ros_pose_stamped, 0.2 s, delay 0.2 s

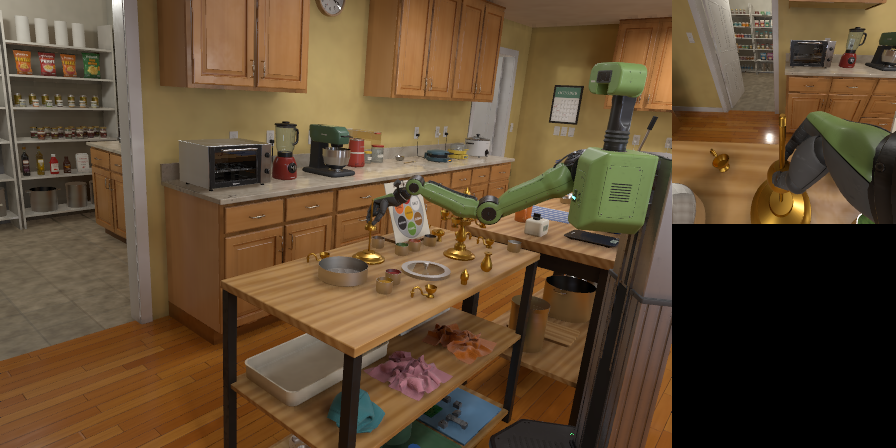R 781 -268 159, 40 34 -85, 66 -75 2, 9, tips 15 29 124, 15 62 125, 7 45 63, -10 43 56. Base. Camera 646 1591 640, 14 -96 -26, -99 -16 5
pose: {position: {x: 0.7812, y: -0.2682, z: 0.1589}, orientation: {x: -0.899, y: -0.343, z: -0.258, w: 0.089}}
gripper: {position: 0.0093}
thumb: {thumb_x: 0.0147, thumb_y: 0.0291, thumb_z: 0.1242}
index: {index_x: 0.0154, index_y: 0.0619, index_z: 0.1250}
middle: {middle_x: 0.0067, middle_y: 0.0448, middle_z: 0.0631}
ring: {ring_x: -0.0102, ring_y: 0.0430, ring_z: 0.0561}
base: {forward: 0.0000, left: 0.0000, turn_left: 0.000}

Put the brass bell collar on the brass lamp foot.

pose: {position: {x: 0.7810, y: -0.2690, z: 0.0915}, orientation: {x: -0.898, y: -0.346, z: -0.257, w: 0.089}}
gripper: {position: 0.0000}
thumb: {thumb_x: 0.0154, thumb_y: 0.0430, thumb_z: 0.1203}
index: {index_x: 0.0172, index_y: 0.0490, index_z: 0.1212}
middle: {middle_x: 0.0066, middle_y: 0.0448, middle_z: 0.0631}
ring: {ring_x: -0.0102, ring_y: 0.0431, ring_z: 0.0561}
